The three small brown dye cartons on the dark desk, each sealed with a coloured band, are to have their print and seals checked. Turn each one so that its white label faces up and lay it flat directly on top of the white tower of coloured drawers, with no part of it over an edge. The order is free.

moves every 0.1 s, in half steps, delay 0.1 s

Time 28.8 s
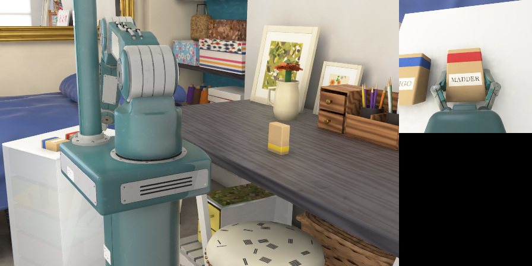C514 R389609654433560544557503582058

R503500497500500500512
R503498497
R501496499
R500490500
R501476499
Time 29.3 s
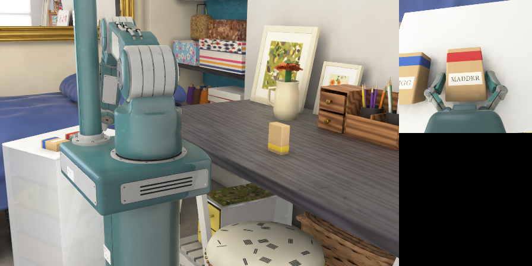C514 R389609653433560544557503582070

R501458499
R501442499
R500436497
R500458497
R500484497
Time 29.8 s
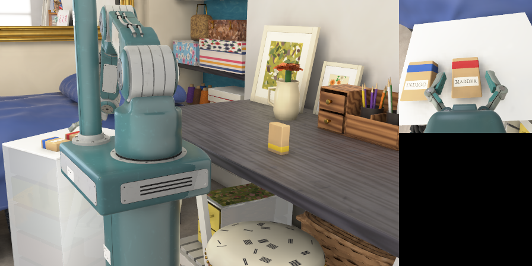C514 R389600654433560544557503582070

hold
hold
R516472490499504499500
R534452478497508497500
R559458457492512494500
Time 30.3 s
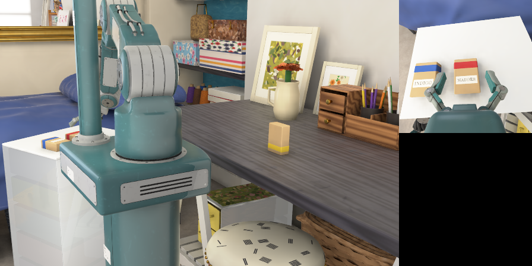C514 R391593652435561545559503581070

R574480439485516493500
R577492428485520490500
R576500420483522486500
R576502418482524484500
R576500421483524483500
